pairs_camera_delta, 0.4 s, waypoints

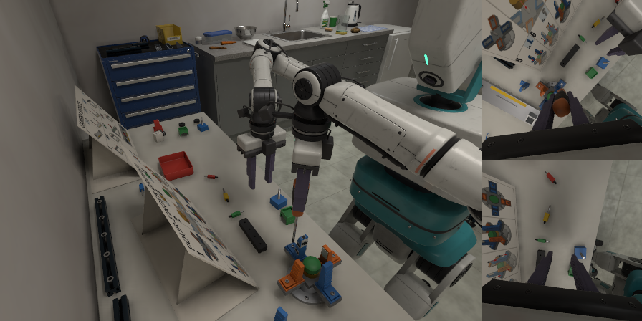R 58 62 806, 1 81 58, 88 -28 38, 46. L 130 86 590, 2 82 57, 25 -56 79, 31. Base. Camera 636, -2 -82 -57

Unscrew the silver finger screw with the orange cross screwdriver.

R: position x=+0 y=+0 z=+0 | L: position x=+0 y=+12 z=+8 rotation rx=+0.1 ry=+0.0 rz=+0.0 grip=-31 | base forward=+0 left=+0 turn_left=+0.0
